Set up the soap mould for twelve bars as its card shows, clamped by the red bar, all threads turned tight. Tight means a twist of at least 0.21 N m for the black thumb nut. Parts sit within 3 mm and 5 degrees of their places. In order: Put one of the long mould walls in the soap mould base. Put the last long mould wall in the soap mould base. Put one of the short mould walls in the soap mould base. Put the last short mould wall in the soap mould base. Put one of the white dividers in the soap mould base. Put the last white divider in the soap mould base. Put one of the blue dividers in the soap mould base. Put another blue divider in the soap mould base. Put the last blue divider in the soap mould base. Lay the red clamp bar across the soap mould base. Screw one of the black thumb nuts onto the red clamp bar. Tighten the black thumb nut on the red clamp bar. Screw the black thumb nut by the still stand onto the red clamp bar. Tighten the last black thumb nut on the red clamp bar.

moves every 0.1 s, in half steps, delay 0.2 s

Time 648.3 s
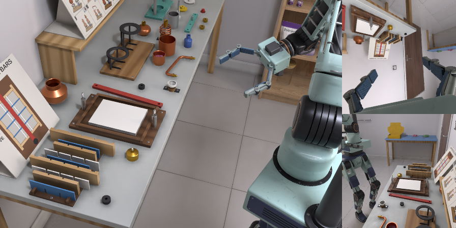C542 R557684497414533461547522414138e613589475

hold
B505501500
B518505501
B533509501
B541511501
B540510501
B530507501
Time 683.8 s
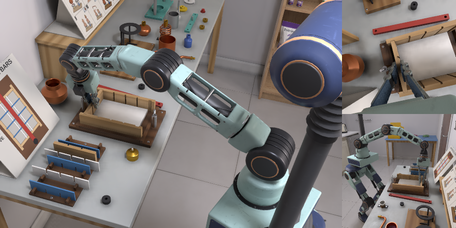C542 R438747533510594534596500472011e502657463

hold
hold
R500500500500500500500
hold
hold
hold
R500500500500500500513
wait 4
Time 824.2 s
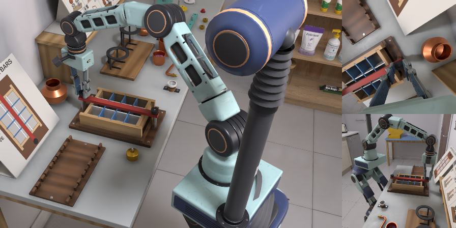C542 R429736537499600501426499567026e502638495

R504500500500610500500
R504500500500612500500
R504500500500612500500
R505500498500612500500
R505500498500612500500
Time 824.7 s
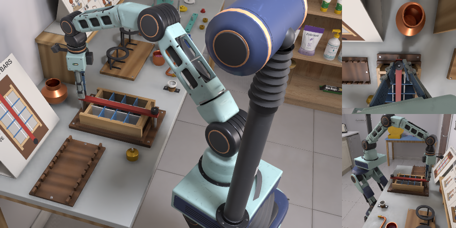C542 R428736537499600501521499598026e498637489

R505500498500610500500
R504500497498610499500
R504500497498610499500
R504500497500612500500
R504500497500612500500
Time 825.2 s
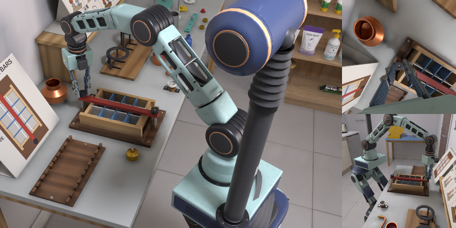C542 R429736537499600501595500531026e493637484

R503500499499612502500
R503500499501612503500
R503498499502610501500
R501498498502610501500
R500498500502608501500e488504484
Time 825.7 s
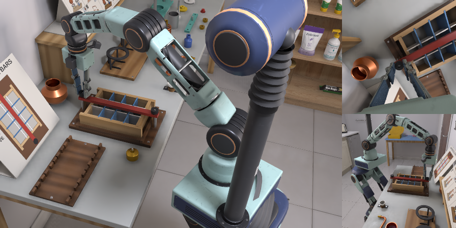C542 R429736537499600501575501433026e489638478

R500498500502610501500
R501498503502610501500
R501498503502608501500
R501498503502576501500
hold
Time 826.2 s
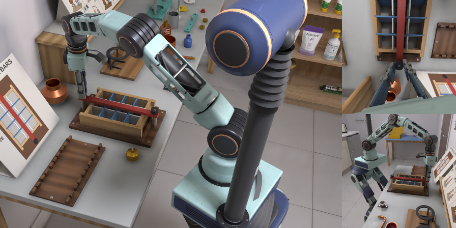C542 R429736536499600500482500402026e485640474

hold
R500498504502500501500
hold
R500498504502500501510
R500498504502500501509
hold
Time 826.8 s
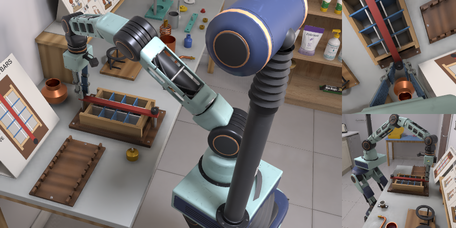C542 R429736536499600500459500409026e484640473

R498498499500498500500
hold
R501500498500486500500
R501500498500470500500
R501500498500440500500
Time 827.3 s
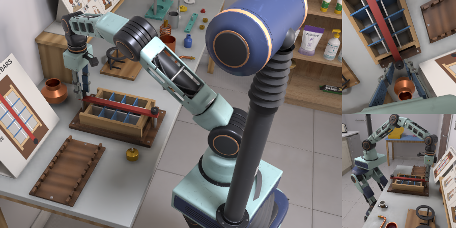C542 R429736537499600501463500407035e484640473

R501500498501412498500
R501500498501398498500
R500500500500392500500
R499500502498392499500
R500500500498392499500
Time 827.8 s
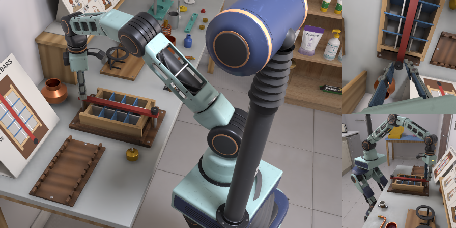C542 R429736536499600501540501408035e488638476

R501502498500394500500
R501500498500394500500
R498500499500392500500
R497500501500392500500
R500500500500394500500
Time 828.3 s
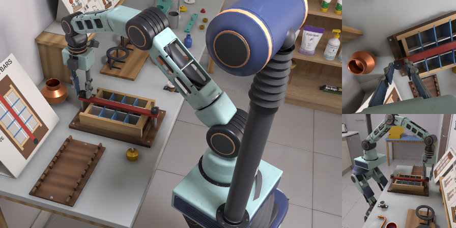C542 R429736536499600501599501486035e492637482

R500500500501394498500
R500500500499392497500
R500500500498390499500
R500500500500394500500
R501500498500394500500
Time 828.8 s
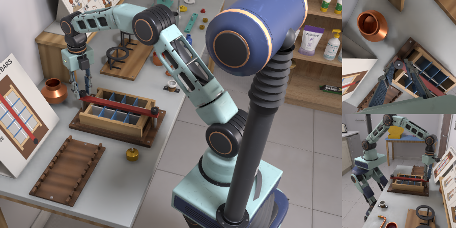C542 R429736537499600501564500576035e496637488

R499500497500394500500
R500502500498392499500
R500500500500392500500
R500500500500394500500
R499500497501394498500
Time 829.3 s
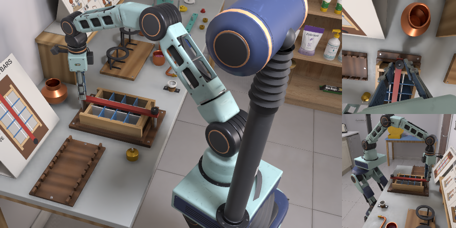C542 R429736537499600501469499595035e501637493

R498502499501394498500
R500500500500394500500
R500498500498394499500
R500500500500428500500
R500502500500472500500
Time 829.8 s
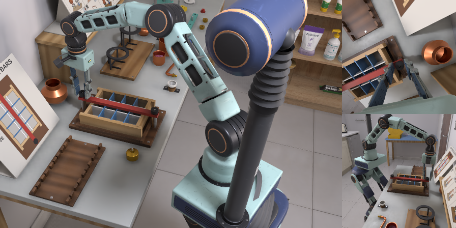C542 R429736536499600501403499526035e504639498

R500500500
R500500500500500500465
hold
hold
hold
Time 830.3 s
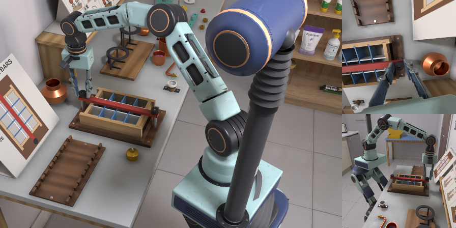C542 R429736536499600501401499513027e505640499

R502500501500504500500
R502500501500538500500
R502500501500582500500
R502500501500606500500
R504500500500612500500
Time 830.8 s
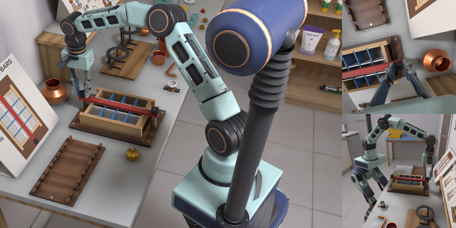C542 R429736536499600501409499541026e503639497

R504500500500614500500
R504500500500614500500
R507500499500612500500
R507500499500614500500
R508500498501614498500
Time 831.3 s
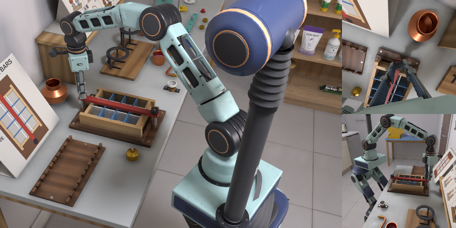C542 R428736537498600501489499599026e499637492

R508500498499612497500
R507500495499612497500
R507500495498612499500
R507500495498614499500
R506500494498614499500
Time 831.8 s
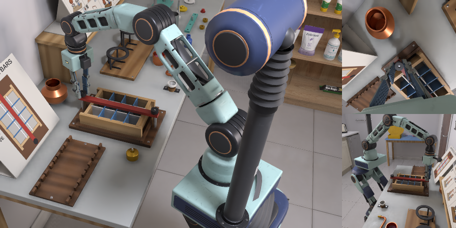C542 R428736537498600501580501560026e495637486

R506498494498612499500
R504498493498612499500
R504498493497612501500e488500484
R503498495499612502500e490500485
R501498494499612502500
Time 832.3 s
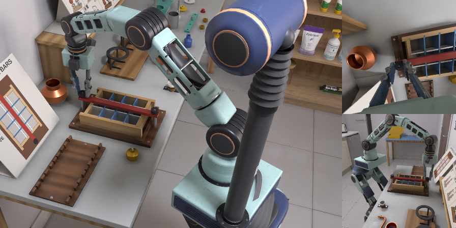C542 R429736537499600501592501460026e491637480

R500498496499612502500
R500498496499610502500
R499498497502610501500
R498498499502612501500
R498498499502610501500
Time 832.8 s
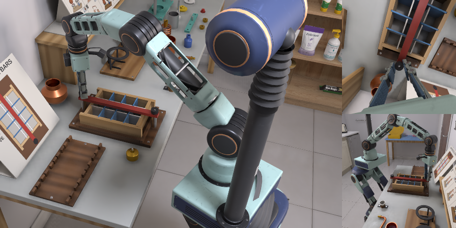C542 R429737537499600501513501401026e487639475

R499498502502574501500
R499496502502530501500
hold
hold
R499496502502500501510
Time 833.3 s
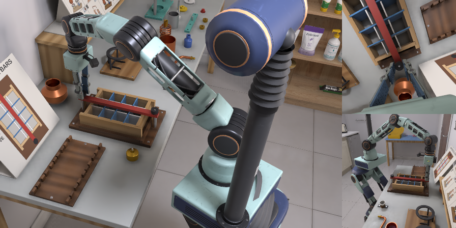C542 R429737536500600500459500409026e484640473

R499496502502500501508
hold
hold
R497498496500492500500
R501502498498478499500
R503502499498456499500
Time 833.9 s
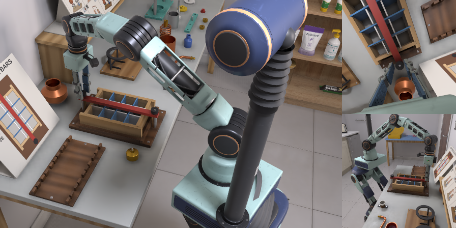C542 R429736536499600501460501408035e484640472

R503500499500426500500
R500500500500402500500
R498500499500394500500
R500500500500394500500
R501500498500392500500
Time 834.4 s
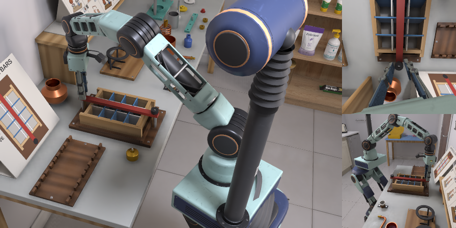C542 R429736536499600501521501402035e488638476

R500500500499392497500
R500500500499394497500
R500500500500392500500
R500500500500392500500
R498500499500394500500
